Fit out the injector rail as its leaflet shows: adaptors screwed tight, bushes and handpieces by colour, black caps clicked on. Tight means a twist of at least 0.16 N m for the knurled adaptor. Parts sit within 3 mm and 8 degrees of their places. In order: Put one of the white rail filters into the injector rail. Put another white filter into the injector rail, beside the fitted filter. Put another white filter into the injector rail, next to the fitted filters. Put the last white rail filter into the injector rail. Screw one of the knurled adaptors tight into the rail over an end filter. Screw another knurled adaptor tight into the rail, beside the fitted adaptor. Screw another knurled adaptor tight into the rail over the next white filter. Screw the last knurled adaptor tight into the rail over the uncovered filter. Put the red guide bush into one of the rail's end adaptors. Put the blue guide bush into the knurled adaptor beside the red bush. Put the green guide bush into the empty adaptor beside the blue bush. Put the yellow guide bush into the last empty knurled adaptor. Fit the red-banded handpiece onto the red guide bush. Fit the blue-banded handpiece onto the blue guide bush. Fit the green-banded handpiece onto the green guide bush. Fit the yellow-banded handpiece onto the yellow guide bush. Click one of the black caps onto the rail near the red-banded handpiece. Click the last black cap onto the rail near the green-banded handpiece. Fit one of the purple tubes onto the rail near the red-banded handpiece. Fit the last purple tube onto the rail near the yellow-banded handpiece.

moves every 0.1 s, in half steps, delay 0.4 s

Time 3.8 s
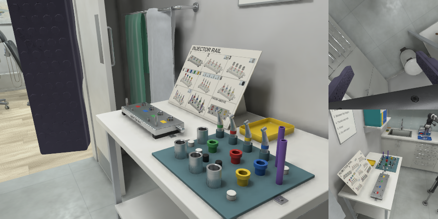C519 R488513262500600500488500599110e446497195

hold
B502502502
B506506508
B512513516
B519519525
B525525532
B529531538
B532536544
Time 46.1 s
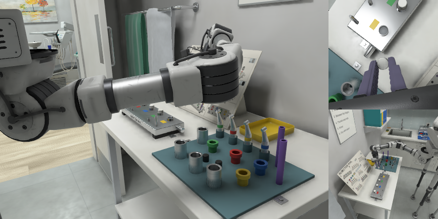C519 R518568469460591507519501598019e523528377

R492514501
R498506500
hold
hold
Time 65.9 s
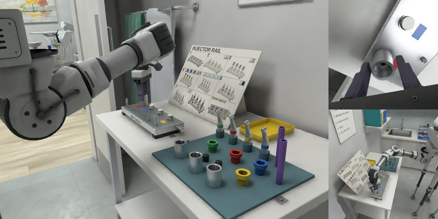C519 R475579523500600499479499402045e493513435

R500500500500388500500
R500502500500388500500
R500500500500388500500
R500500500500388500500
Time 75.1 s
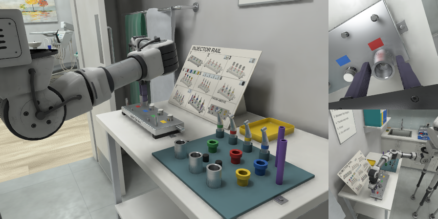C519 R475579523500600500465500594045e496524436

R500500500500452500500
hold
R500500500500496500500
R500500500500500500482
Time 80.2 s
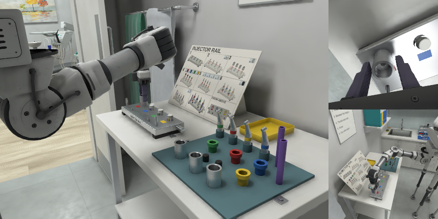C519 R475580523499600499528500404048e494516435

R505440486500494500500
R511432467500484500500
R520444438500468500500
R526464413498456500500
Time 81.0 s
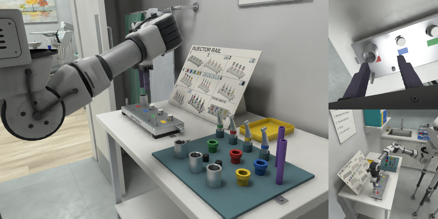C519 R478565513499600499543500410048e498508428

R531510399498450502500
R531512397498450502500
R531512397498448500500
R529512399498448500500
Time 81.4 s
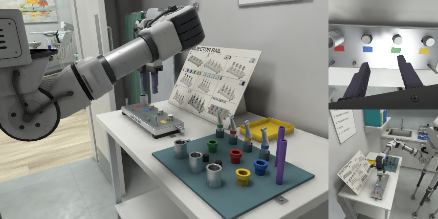C519 R485564492500600500573500431048e509505409

R529512399500450502500
R531512399500450502500e512530394
R533510399498448500500e506534395
R531510399498448500500
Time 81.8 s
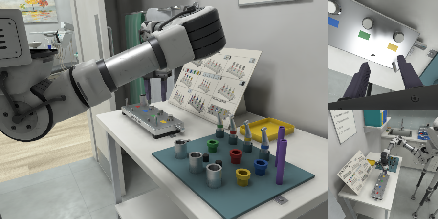C519 R491566470500600499593499463048e517507387

R531510399500450500500
R531512399500450502500
R531514401498450502500
R529516405498452500500
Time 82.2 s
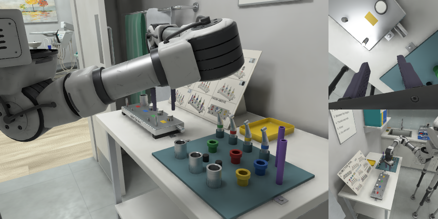C519 R498568449500600499600500500048e519513365

R523524424500462500500
R515530446500474500500
R507528471498486500500
R503518490498494500500
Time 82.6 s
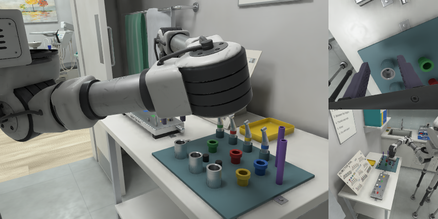C519 R504571427499600499593501536048e516521341

R500508500
hold
hold
R502520500
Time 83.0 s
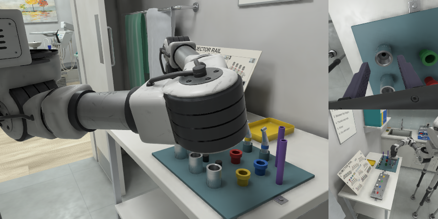C519 R507577417499600499586501551048e511527328

R502540500
R500546500
R500538500500500498480
R500522500
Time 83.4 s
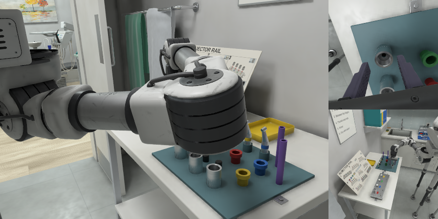C519 R507577418499600499586501551048e511527329

hold
hold
hold
hold
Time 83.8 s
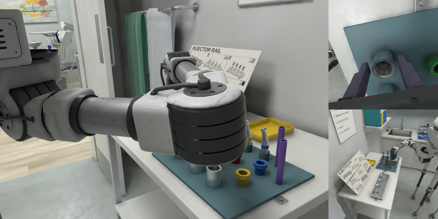C519 R507586417500600499586501551048e511531328

hold
hold
R500496500500500500492
R498480504500498500500
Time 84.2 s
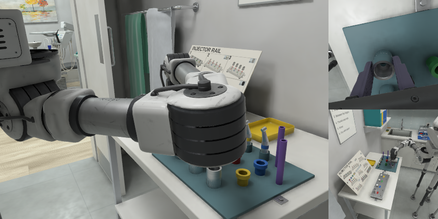C519 R507587418500600499586501551034e511532328

R497460514500490500500
R490444541500472500500
R482440568500454500500
R478450588500440500500
R475462597500432500500
R473468599500430500500e530498612
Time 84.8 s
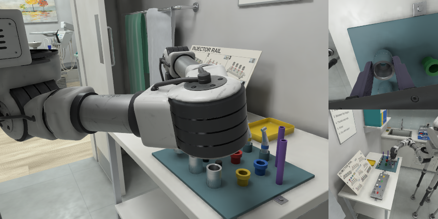C519 R507581420500600499583501556033e512530330

R473472599502432500500e522502610
R475476599502432500500e514500607
R475480599500432500500e504486610
R473484599500430500500e493464603
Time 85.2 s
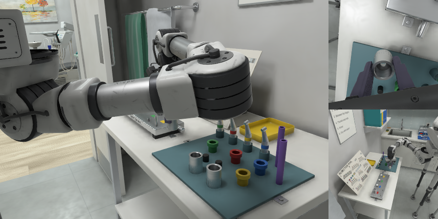C519 R502571438500600499550501587033e519524349

R475486599502430500500e487468600
R475490599502432500500e485488598
R475494599502432500500
R475498601502430500500
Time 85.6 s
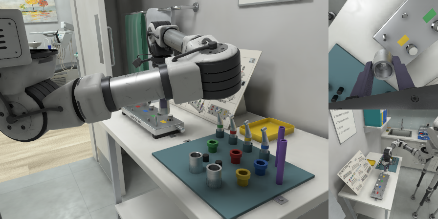C519 R497566460500600498501502600033e522524373

R475500599500430500500
R475508599500432500500
R477516595502434500500
R481530576502446500500
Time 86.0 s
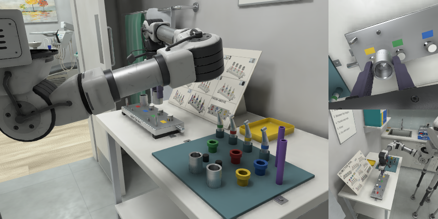C519 R491564481500600499452501588033e519520394

R489538553502464498500
R495534529502482498500
R499522510502492500500
hold
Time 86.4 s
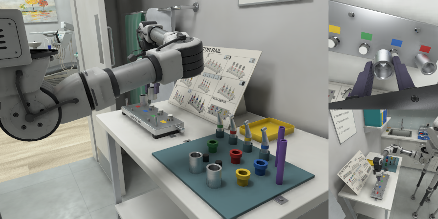C519 R486567501499600499416500554033e511522415

R502502498
hold
hold
R500512500
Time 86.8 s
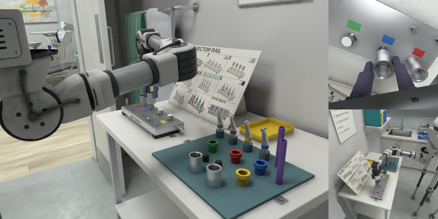C519 R484573507500600499410500543033e508526421

R500524500
R500524500
R500514498
R500508498
R500508500498508500500
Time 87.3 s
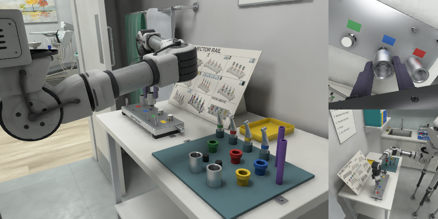C519 R484574507500600500410500543033e508526421

R500506500500546500500
R500504500500586500500
R500504500500606500500
R500504500500612500500
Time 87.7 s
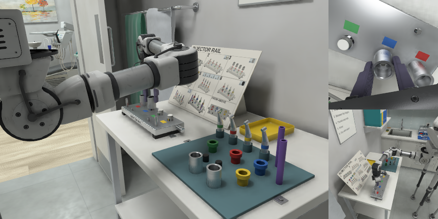C519 R484578506500600500410500543033e509528421

R500504500500614500500
R500504500500612500500
R500504500500612500500
R500504500500612500500
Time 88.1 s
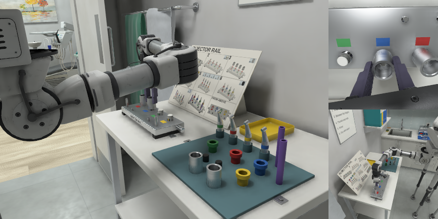C519 R484578506500600499443500582033e509527421

R502504500500612500500e500498500
R502502500500614500500
R502502500500614500500
R500502500500612500500
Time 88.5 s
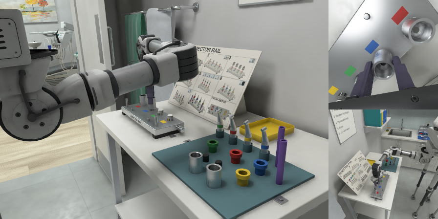C519 R484578506500600499521501598033e509525420

R500502500500612500500
R500502500500612500500
R502502500500610500500
R502502500500610500500
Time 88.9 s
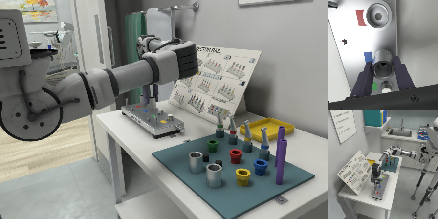C519 R484578507500600499586501551033e508524420

R502502500500612500500
R502502500500612500500
R502502500500612500500e498490500
R502502500500612500500
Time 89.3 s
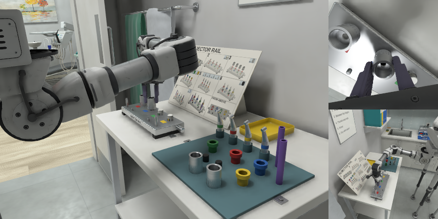C519 R484578507500600499596500472033e508522420

R502502500500612500500
R502502500500608500500
R502502500500590500500
R502502500500568500500
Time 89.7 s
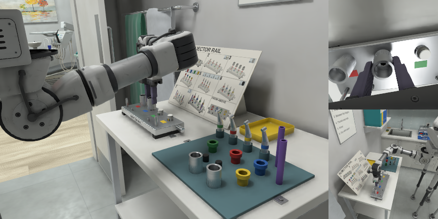C519 R484578507500600499545500411033e508519420

R502500500500538500500
hold
R502500500500502500500
hold
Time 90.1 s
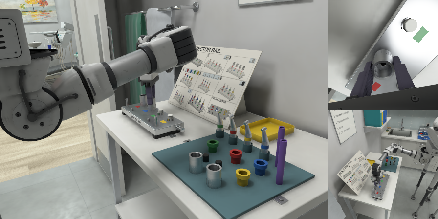C519 R484578507500600499471499404033e507516420

R502502500500500500511
hold
hold
hold
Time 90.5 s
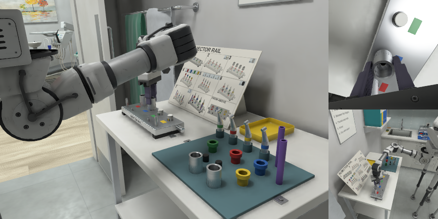C519 R484578506500600499455499411033e507515420

hold
hold
R498498500500492500500
R498498500500454500500
R498500500500412500500
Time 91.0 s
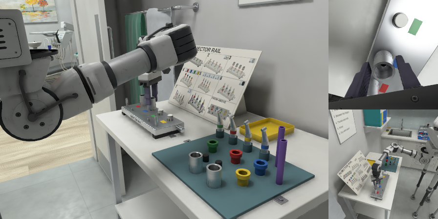C519 R485579506500600499455499411044e507515420

R500502500500390500500
R500502500500388500500
R500500502500388500500
R500500500500388500500
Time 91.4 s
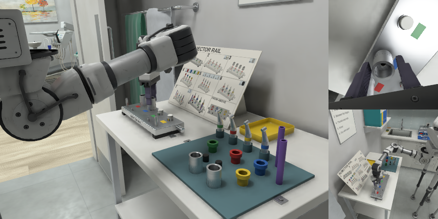C519 R484578506500600499476499403044e507515420

R500500500500388500500e504520502
R500500500500388500500
R500500500500386500500
R500500500500386500500
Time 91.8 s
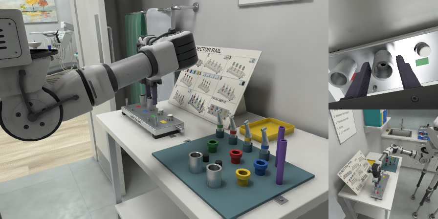C519 R484579507500600499555499417044e508519420

R500500500500388500500
R500500500500388500500
R500500500500388500500
R500500500500388500500
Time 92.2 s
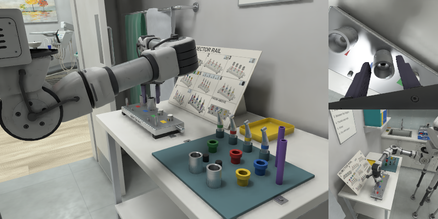C519 R484578507500600499599500485044e508522420

R500500500500388500500
R500500500500388500500
R500500500500388500500
R500500500500388500500
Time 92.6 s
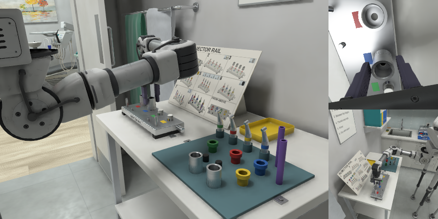C519 R484578506500600499578501562044e508524420

R500500500498388500500
R500500500498388500500
R500500500500386500500e500516504
R500500500500386500500
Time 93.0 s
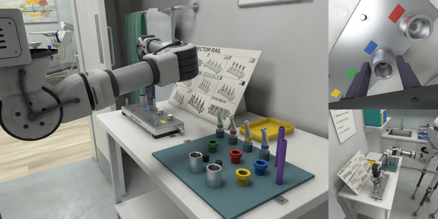C519 R484578507500600500507500600044e509526420

R500500500500388500500
R500500500500392500500
R500500500500408500500
R500500500500432500500
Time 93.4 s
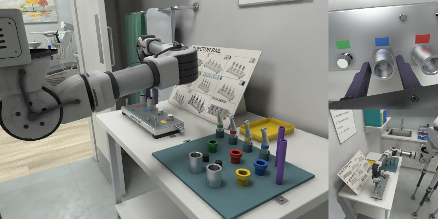C519 R484578506500600499431501572044e509528421

R500500500500462500500
hold
hold
R500500500498500500484
